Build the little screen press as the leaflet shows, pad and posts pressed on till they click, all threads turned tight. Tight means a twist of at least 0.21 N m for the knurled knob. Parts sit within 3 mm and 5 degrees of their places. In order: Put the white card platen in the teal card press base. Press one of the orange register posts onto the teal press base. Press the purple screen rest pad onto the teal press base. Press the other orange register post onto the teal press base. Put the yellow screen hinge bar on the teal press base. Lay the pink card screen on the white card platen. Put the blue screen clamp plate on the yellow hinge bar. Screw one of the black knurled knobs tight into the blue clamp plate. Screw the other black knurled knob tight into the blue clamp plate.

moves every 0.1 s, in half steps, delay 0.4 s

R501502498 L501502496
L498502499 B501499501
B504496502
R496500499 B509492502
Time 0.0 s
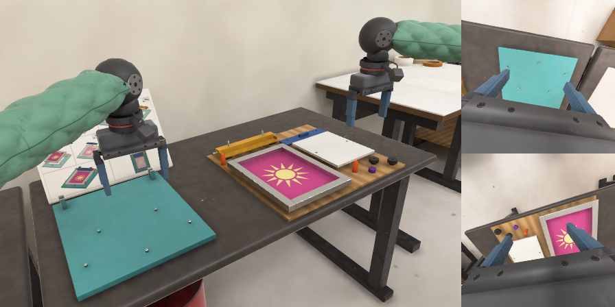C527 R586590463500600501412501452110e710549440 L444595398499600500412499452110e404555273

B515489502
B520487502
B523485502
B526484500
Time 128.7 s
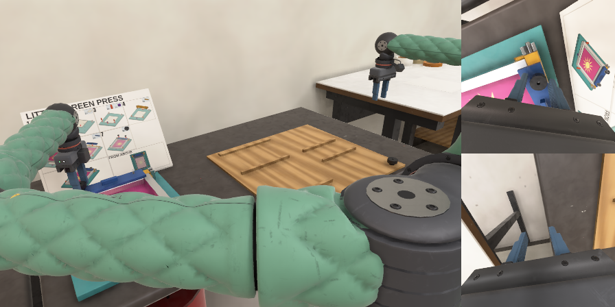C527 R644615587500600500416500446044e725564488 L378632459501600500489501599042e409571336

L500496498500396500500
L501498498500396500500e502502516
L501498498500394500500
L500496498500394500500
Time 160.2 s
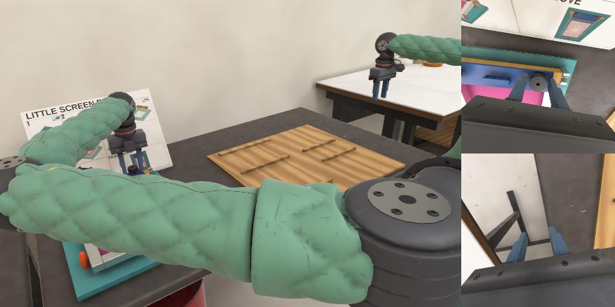C527 R644615587500600500416500446044e725564488 L411632481500600499584501555042e413570354

L501498496500394500500e504506516
L500498498500396500500
L500496498500396500500
L499500496500392498500e504506516
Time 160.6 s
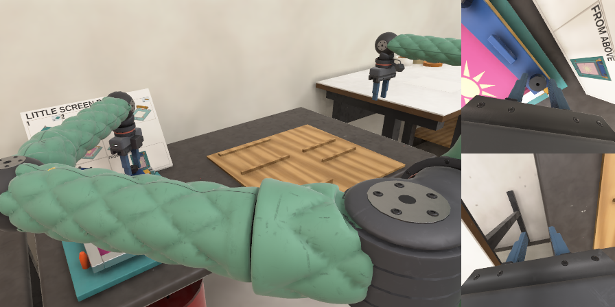C527 R644615587500600500416500446044e725564488 L411632481501600499519501598042e413570354

L500498498500394498500
L500496498500394500500
L500498498500396500500e504504516
L500496498500394500500
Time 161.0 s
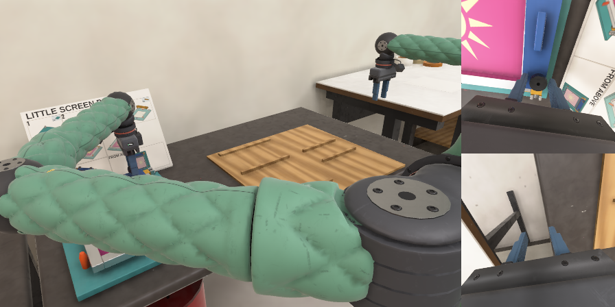C527 R644615587500600500416500446044e725564488 L411632481501600500443501582042e413571354

L500496498500394500500
Re484506510 L499498496500394498500e504504516
L499498496500392498500
L500496498500392500500
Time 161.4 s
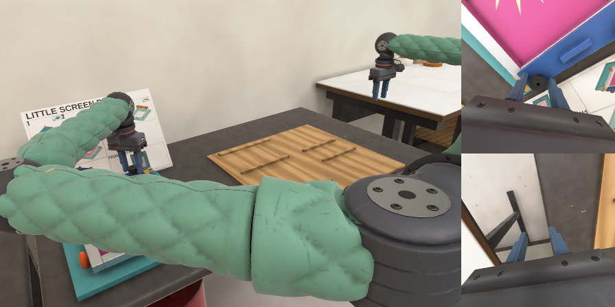C527 R644615587500600500416500446044e725564488 L411632482501600501402501517042e413571354

L500498498498394500500e505502519
L500498498500392500500
L500496498500394500500
L499496496500394500500e504500516
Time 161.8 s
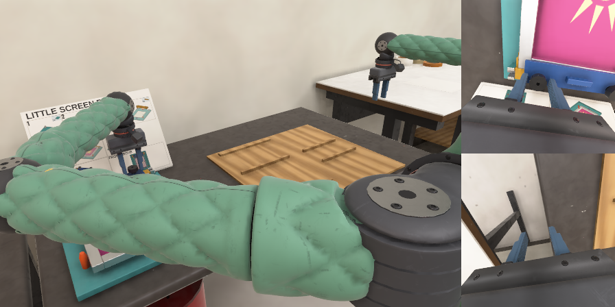C527 R644615587500600500416500446044e725564488 L411632481501600501419501442042e412570353

L499496496500394500500
L500496498500396500500
L500500498500400500500e505506519
L500498498500436500500
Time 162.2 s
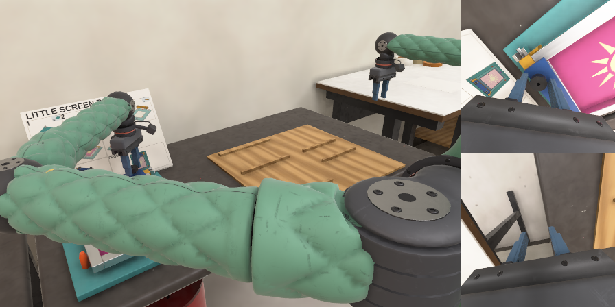C527 R644615587500600500416500446044e725564488 L411632482500600501486501401042e412570354

hold
hold
L499498496500500500500
hold
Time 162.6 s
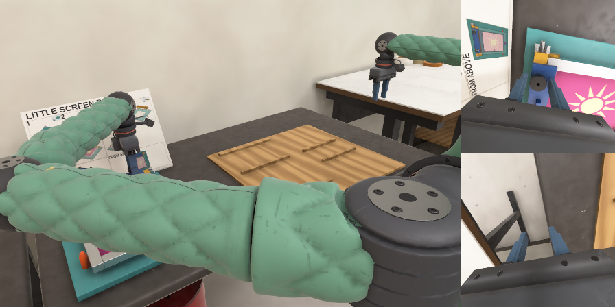C527 R644615587500600500416500446044e725564488 L411632481499600500556500417042e413570354

L500498498500500500460
L500498498500500500460
L500498498500500500460
L500498498502500500490
L500498498502508500490
L500498498500544500490
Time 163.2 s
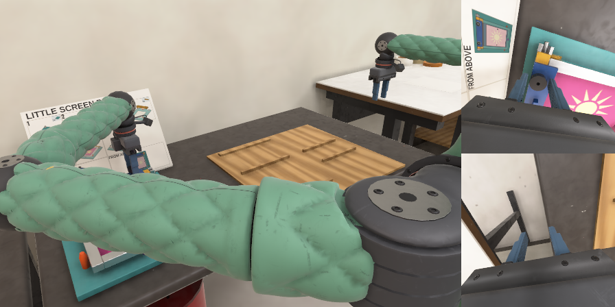C527 R644615587500600500416500446044e725564488 L411632481499600500559500419042e413569354

L500498498500584500500e504504517
L500498498500604500500
L500498498500606500500
L500498498502608500500e503504514
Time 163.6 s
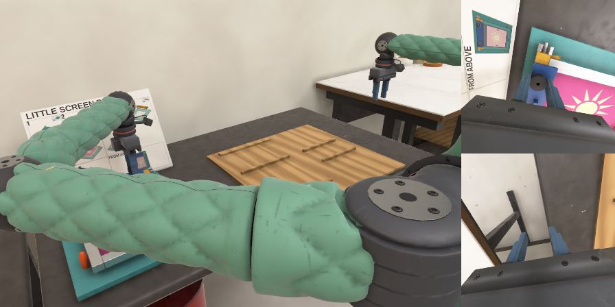C527 R644615587500600500416500446044e725564488 L411632481500600501557501418030e413570354

L500498498502606500500
L500498498502606500500
L500498498502608500500e504508516
L500498498502606500500
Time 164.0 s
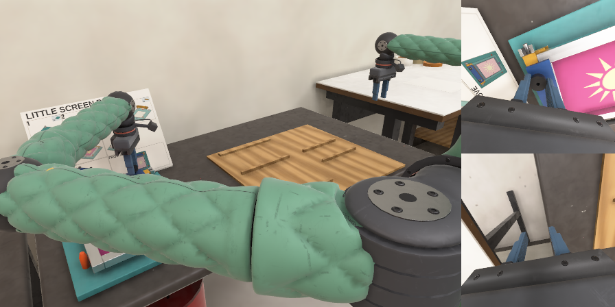C527 R644615587500600500416500446044e725564488 L411632481500600500491500400030e413570354

L500498498502608500500
L500498498502606500500e504504516
L501498498502606500500
L501498498502604500500
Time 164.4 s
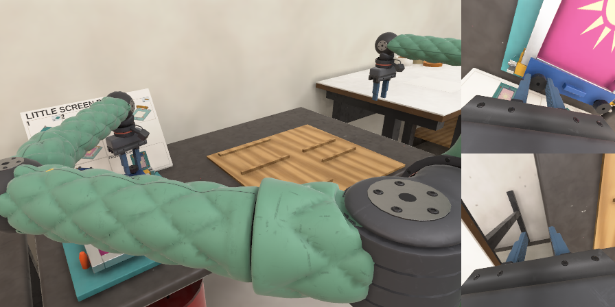C527 R644615587500600500416500446044e725564488 L411632481501600500423501437030e412570354

L501498498501604498500e504504517
L501498498501604498500
L501498498500608500500
L501498498500608500500e505510521
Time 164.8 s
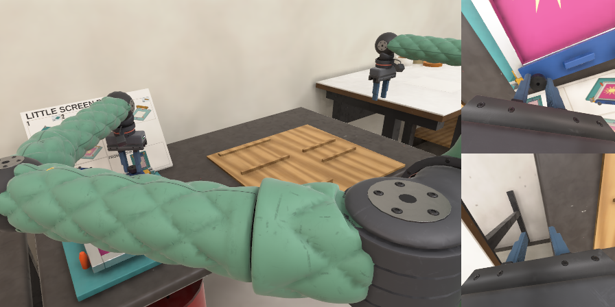C527 R644615587500600500416500446044e725565488 L411632481501600500401501513030e413570354

L501498498500608498500
L501498498501606498500e504502517
L501498498502608500500
L499498496500608500500
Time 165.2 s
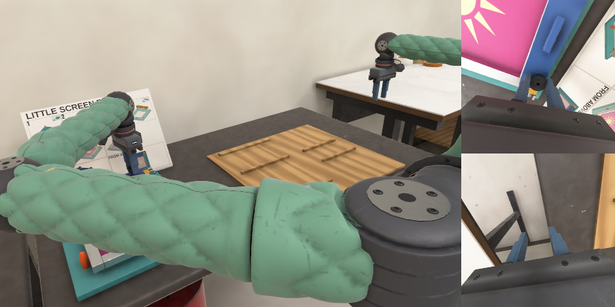C527 R644615587500600500416500446044e725564488 L411632481501600500439501579030e413570354

L499498496500606500500e505508519
L500498498502608500500
L500498498502608500500e504504517
L499498496500606500500
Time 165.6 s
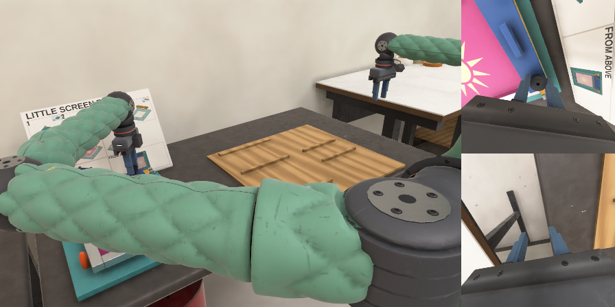C527 R644615587500600500416500446044e725565488 L411632481501600499514500599029e413570354

L499498496502598500500e503504514
L499498496502562500500
L499498496500522500500
hold
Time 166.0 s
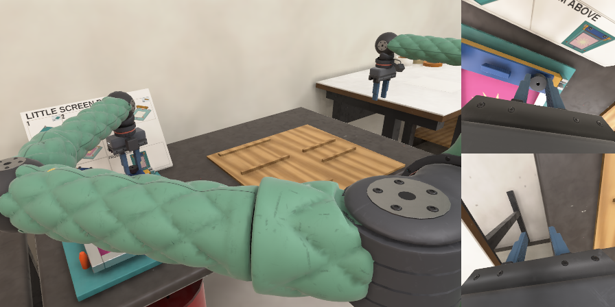C527 R644615587500600500416500446044e725564488 L411632481500600499581500559029e413570355

hold
L499498496500500500512
hold
hold
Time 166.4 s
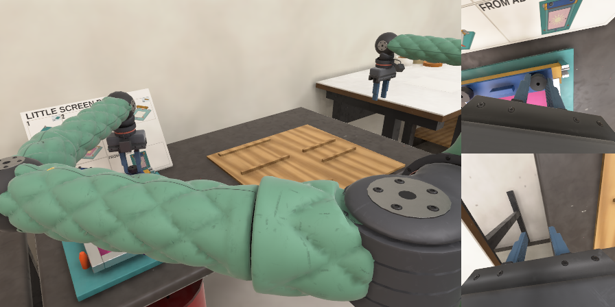C527 R644615587500600500416500446044e725564488 L411632481500600500599500515029e413570354

hold
L500498498500492500500
L500498498500458500500
L501498498500420500500e504504517
L501498498500402500500
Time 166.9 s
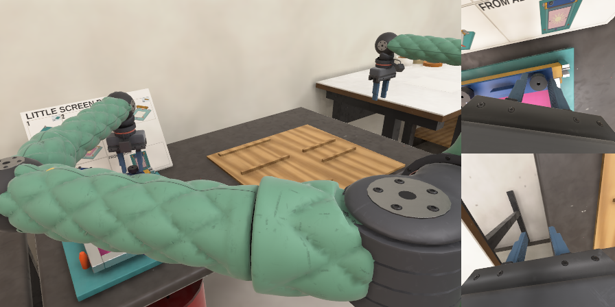C527 R644615587500600500416500446044e725564488 L411632481500600499599500515041e413570354

L500496498500398500500
L500496498500396500500e505506519
L500498498500398500500
L500496498500398500500e504500517
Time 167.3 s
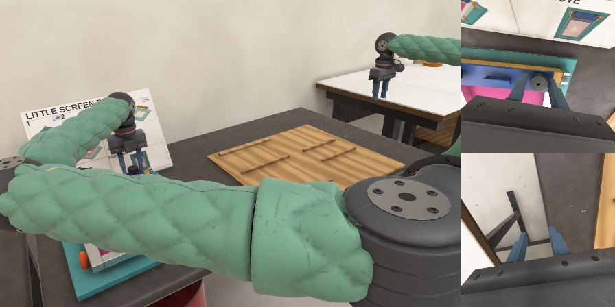C527 R644615587500600500416500446044e725564488 L411632481500600499585500553041e413570354

L500498498500396498500
L500496498500398500500
L501498496500396500500e503504514
L501498498500398500500
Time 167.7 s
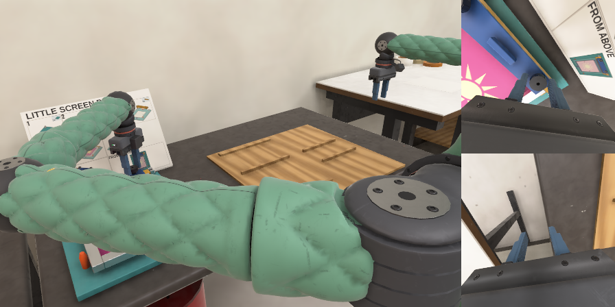C527 R644615587500600500416500446044e725564488 L411632481501600499524501597041e413571354

L500496498500398500500
L500500498500398498500e504508517
L500498498500398498500
L500498498500396500500e504502516
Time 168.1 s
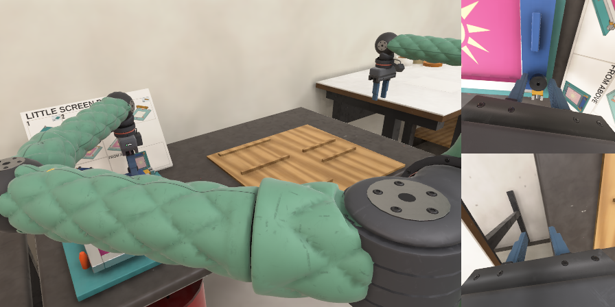C527 R644615587500600500416500446044e725564488 L411632481501600500449501586041e413570354

L499498496500398500500
L499496496500400500500e503500514
L500498498500398500500
L500496498500396500500
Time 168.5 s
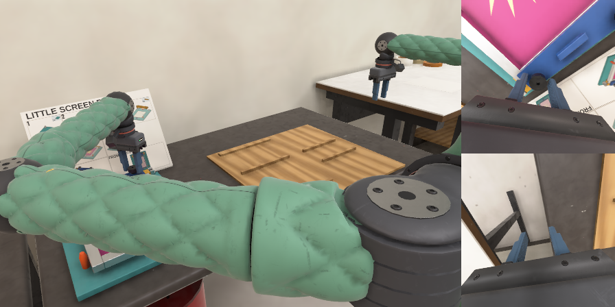C527 R644615587500600500416500446044e725564488 L411632482502600500404501527041e413571354

L500498498500396498500e504506517
L500498498500398498500
L500498498500398500500
L499498496500396500500e504506516
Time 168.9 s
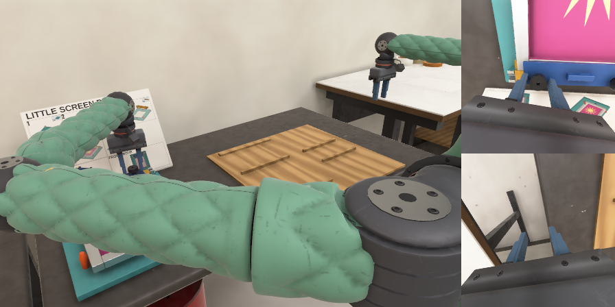C527 R644615587500600500416500446044e725564488 L411632482500600501412501452041e412570353

L499498496500398500500
L500496498500400500500e505504519
L500498498500396500500
L500496498500396500500e504500517
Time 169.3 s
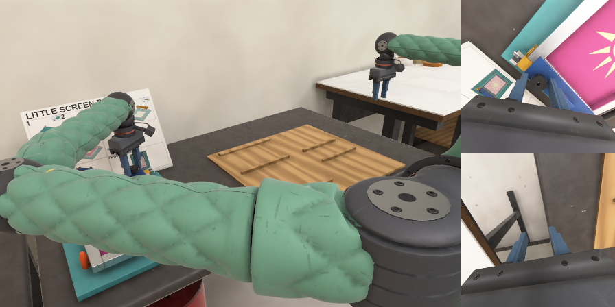C527 R644615587500600500416500446044e725564488 L411632482500600501471501404041e412570354

L499500496500404500500
L499496496500440500500
L499496496500480500500
L500498498
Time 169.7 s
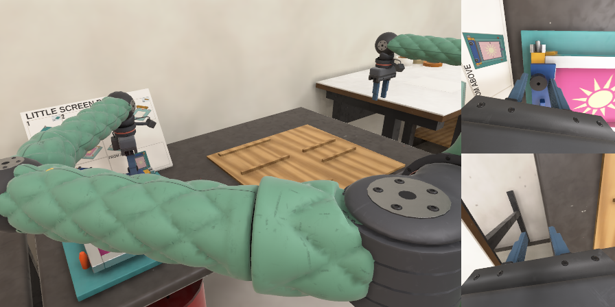C527 R644615587500600500416500446044e725564488 L411632482500600501545501411041e413570354

hold
hold
hold
L499498496500500500460
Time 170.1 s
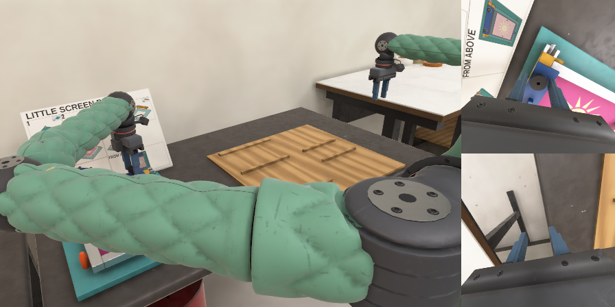C527 R644615587500600500416500446044e725564488 L411632481499600500574501433041e412570354

L499496496500500500460
L500496498500500500460
L501498498500500500464
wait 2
L500498498500522498500
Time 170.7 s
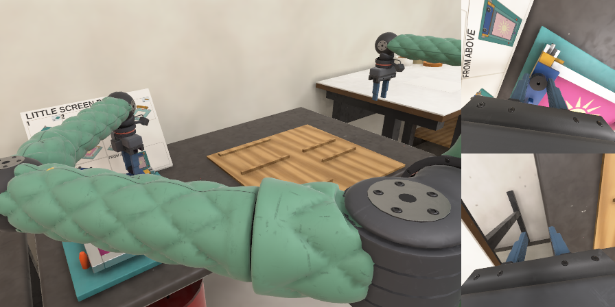C527 R644615587500600500416500446044e725565488 L411632481499600500574500432029e413570354

L500498498501564498500e504504516
L501498498502594500500
L501498498500600500500
L501498498500602500500e504508517
L500498498502604500500
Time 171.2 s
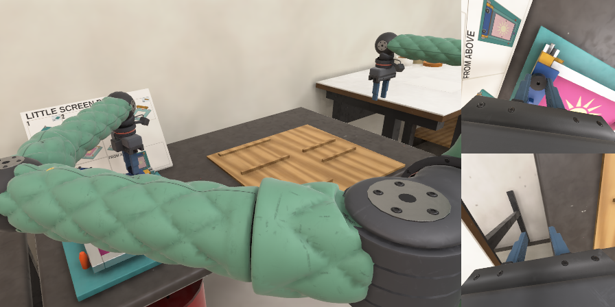C527 R644615587500600500416500446044e725565488 L411632481499600500570500428028e413570354

L500498498502602500500e503502514
L500498498502602500500
L501498498502604500500
L501498498501602498500e504510517
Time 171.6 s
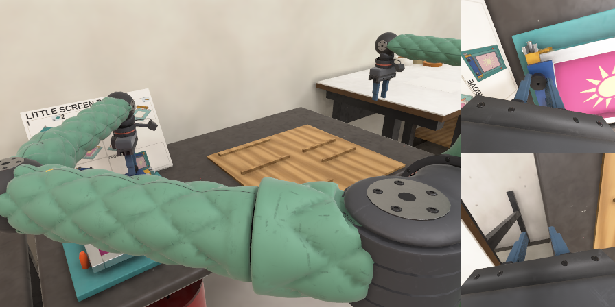C527 R644615587500600500416500446044e725564488 L411632481500600500504501400028e412570354

L501498496501602498500
L501498496501602498500e504504516
L499498496501604498500
L499498496501602498500
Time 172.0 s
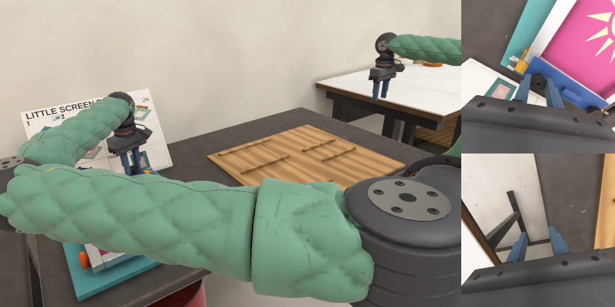C527 R644615587500600500416500446044e725564488 L411632482500600501433501426028e412570354

L499498496501602498500e504508517
L499498496501600498500
L499498496500602498500e505502519
L499498496500602498500
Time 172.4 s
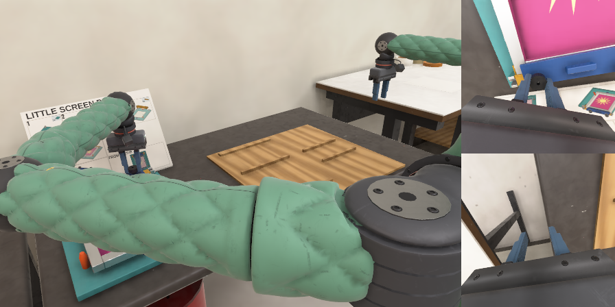C527 R644615587500600500416500446044e725564488 L411632482501600500400501493028e413570354

L499498496500604498500
L499498496500604498500e505504519
L499498496500602498500
L499498496500602498500
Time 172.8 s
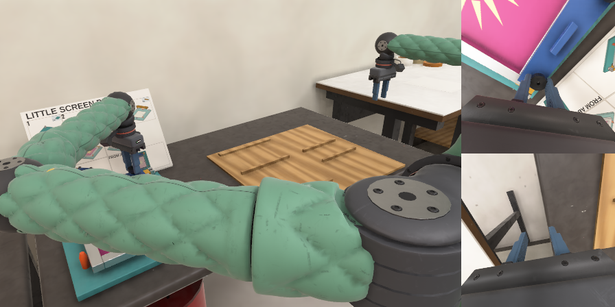C527 R644615587500600500416500446044e725565488 L411632482501600500423501564028e413570354

L499498496500602500500e505508519
L499498496500604500500
L499498496500602500500e504500517
L500498498500602500500
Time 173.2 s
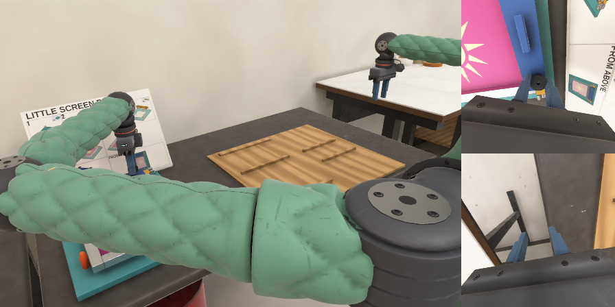C527 R644615587500600500416500446044e725565488 L411632481501600499490501600028e413570354

L500498498500602500500
L500498498500604500500e505506519
L500498498500580500500
L500498498500538500500
